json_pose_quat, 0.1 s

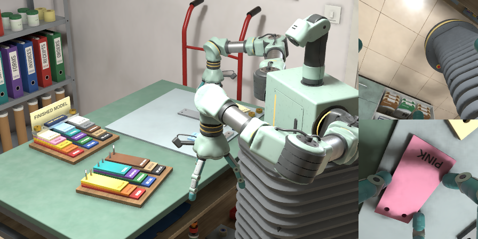R 6 -736 865, 4 2 -100, 84 54 4, 70, tips 0 -46 147, 36 22 147, -36 22 147. L 427 150 1050, 0 0 -100, 0 -100 0, 142, tips 0 82 147, 71 -41 147, -71 -41 147. Base. Camera 975 1303 1840, -33 -84 -43, -93 38 -1
{"right": {"position": [0.006, -0.736, 0.865], "rotation": [0.012, 0.477, 0.879, 0.018], "gripper": 0.070, "thumb": [0.000, -0.046, 0.147], "index": [0.036, 0.022, 0.147], "middle": [-0.036, 0.022, 0.147]}, "left": {"position": [0.427, 0.150, 1.050], "rotation": [0.001, -1.000, 0.000, 0.001], "gripper": 0.142, "thumb": [0.000, 0.082, 0.147], "index": [0.071, -0.041, 0.147], "middle": [-0.071, -0.041, 0.147]}, "base": [0.000, 0.000, 0.000]}

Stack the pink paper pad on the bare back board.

{"right": {"position": [0.007, -0.735, 0.864], "rotation": [0.013, 0.477, 0.879, 0.022], "gripper": 0.054, "thumb": [0.000, -0.047, 0.147], "index": [0.032, 0.018, 0.146], "middle": [-0.032, 0.019, 0.146]}, "left": {"position": [0.427, 0.149, 1.050]}}
